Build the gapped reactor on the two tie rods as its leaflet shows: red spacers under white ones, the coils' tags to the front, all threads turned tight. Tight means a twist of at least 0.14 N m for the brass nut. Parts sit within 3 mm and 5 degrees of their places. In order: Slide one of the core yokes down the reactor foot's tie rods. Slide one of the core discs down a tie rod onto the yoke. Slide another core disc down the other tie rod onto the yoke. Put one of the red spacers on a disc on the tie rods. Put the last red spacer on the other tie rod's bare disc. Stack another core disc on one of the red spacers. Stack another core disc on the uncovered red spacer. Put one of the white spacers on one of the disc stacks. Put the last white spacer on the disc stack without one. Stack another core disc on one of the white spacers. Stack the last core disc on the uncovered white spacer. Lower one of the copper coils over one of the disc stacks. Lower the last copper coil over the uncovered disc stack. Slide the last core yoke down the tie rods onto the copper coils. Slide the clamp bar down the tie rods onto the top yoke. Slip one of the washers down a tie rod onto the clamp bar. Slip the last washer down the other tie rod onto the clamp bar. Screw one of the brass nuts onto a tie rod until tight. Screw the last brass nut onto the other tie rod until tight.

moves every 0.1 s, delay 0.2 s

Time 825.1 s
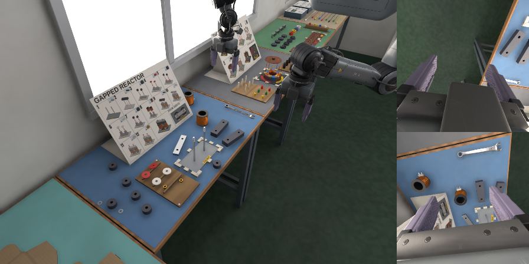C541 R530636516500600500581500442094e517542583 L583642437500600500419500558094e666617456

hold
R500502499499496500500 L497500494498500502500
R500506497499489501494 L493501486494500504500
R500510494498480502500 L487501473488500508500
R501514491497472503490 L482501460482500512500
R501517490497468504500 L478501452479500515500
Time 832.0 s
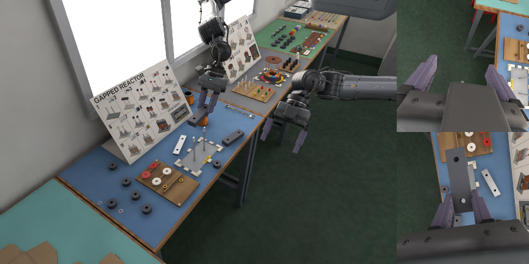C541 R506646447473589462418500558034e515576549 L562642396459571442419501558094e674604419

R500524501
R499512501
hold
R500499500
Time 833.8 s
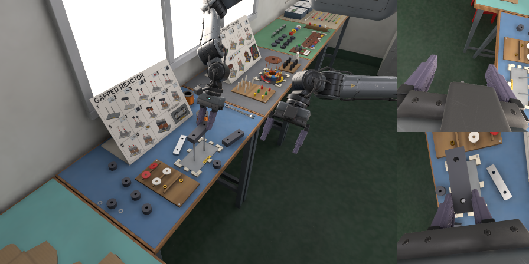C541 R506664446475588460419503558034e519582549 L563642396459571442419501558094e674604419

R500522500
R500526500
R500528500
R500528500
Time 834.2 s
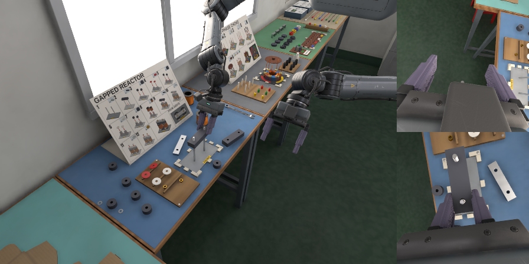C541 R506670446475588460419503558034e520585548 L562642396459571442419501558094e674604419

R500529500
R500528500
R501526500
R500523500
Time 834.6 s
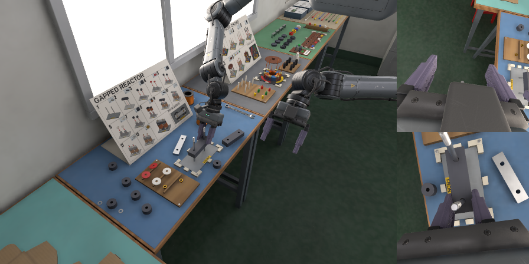C541 R506684446475588460419503558034e524590545 L563642396459571442419501558094e674604419

R500517500
R500510499500500500510
R500505500500500500509
hold
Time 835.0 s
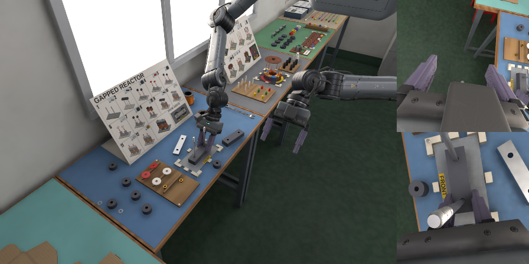C541 R506694446474588459419503558034e527594541 L563642396459571442419501558094e674604419

hold
L500500500
R500500501
hold
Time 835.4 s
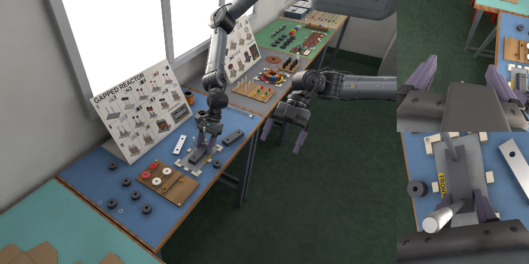C541 R506695446474588459419503558043e527594541 L563642396459571442419501558094e674604419

hold
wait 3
R500490500
R500478500
R499464500
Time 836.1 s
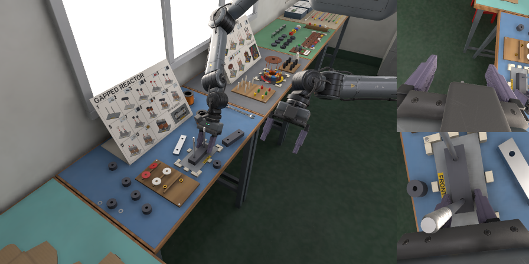C541 R506695446475588460419503558043e527594541 L563642396459571442419501558094e674604419

R500453500
R500447500
R500445499500500500503
R500446499
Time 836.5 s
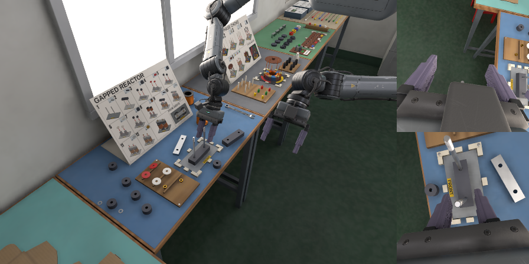C541 R506680446474588459419503558043e523588546 L563642396459571442419500558094e674604419

R499450500
R499462500
R500475499
R501487499
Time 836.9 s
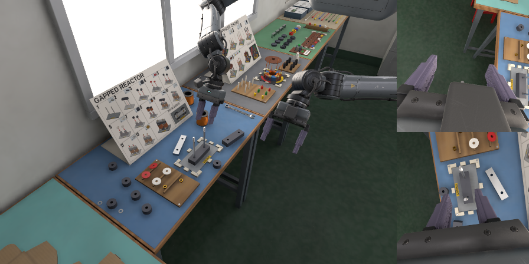C541 R506654446474587459419503558046e517580550 L562642396459571442419500558094e674604419

hold
hold
hold
hold
hold
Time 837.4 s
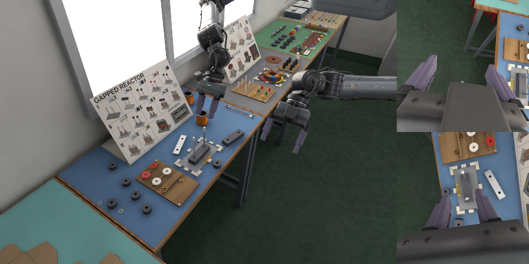C541 R506650446474588459419503558046e516578550 L562642396459571442419501558094e674604419

B500499502
B498497507
B497494513
B495491521
B494487528
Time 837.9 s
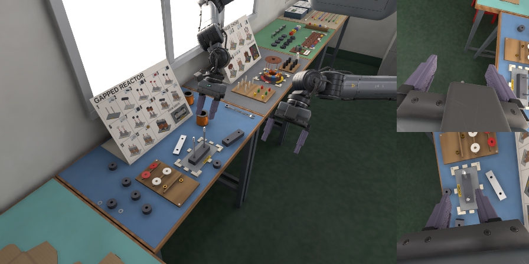C541 R507650445475588459418503557046e515578549 L564642396460571442418501557094e675604420

B492484535
B491481541
B490479547
B489476554
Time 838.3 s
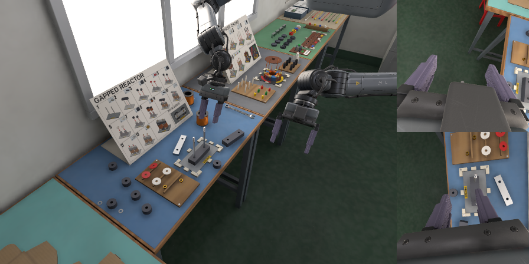C541 R510650438479588457413503549046e510578543 L572642394466571438413500549094e679604428

B488473559
B487471563
B486469567
B485467571
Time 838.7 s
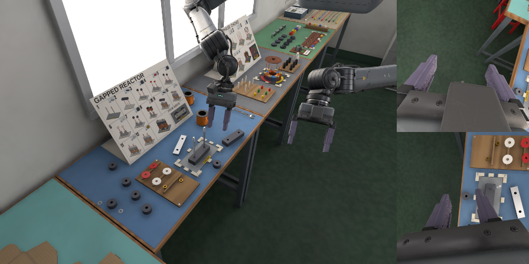C541 R519650426487588454406503533046e501578531 L587642394477571433406500533094e687604445

B485466575
B485465577
B484464579
B484463581
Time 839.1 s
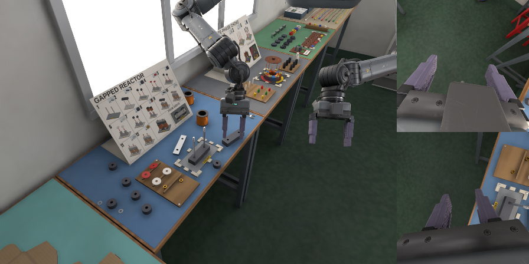C541 R530650415496588452401503514046e491578512 L603642397490571430401500514094e692605469

B484462581
B484462581
B484463581
B484464580
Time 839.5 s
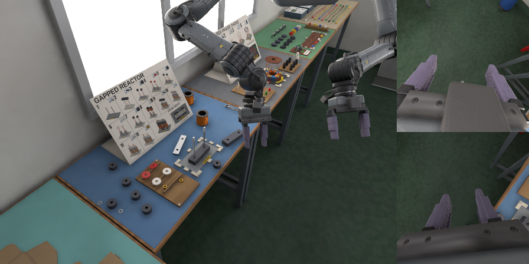C541 R550650404509588453401503486046e486578488 L626642406510571430401500486094e691605497

B484465578
B484466575
B485467572
B486468568
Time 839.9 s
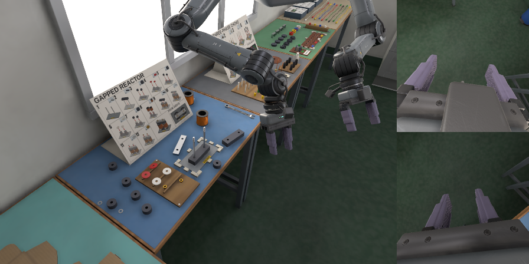C541 R570650398521588457407503462046e487578464 L642642419527571435407500462094e683605523

B487470564
B488473560
B489476554
B490478548
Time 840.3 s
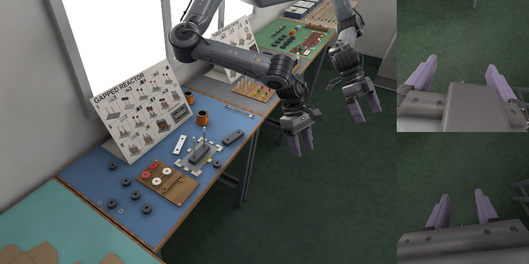C541 R585650398528588461416503446046e493578445 L652642432538571441416500446094e671605544

B491481543
B492484537
B493487530
B495490523
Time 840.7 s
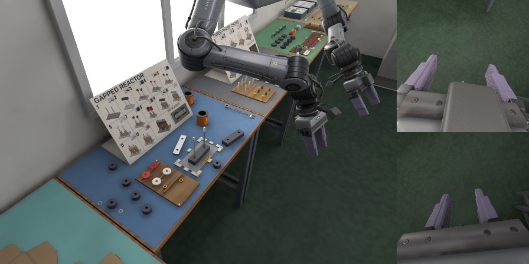C541 R599650399534588466426503432046e499578431 L660642444548571448426500432094e661604557

B496493515
B498496508
R500500500
hold
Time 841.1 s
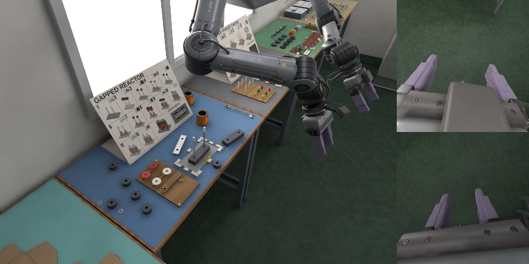C541 R604650401536588469431503428046e503578425 L662642449551571451431500428094e655604563

hold
hold
R490501499502503500500
R478502498504507501500
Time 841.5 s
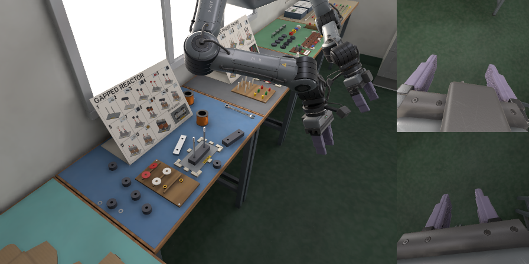C541 R604650401537588469431503428046e503578425 L662642449551571452431501428094e654604563

R464504496505512501500
R453506495507515501500
R447507494508517502500
R446506493507518502500
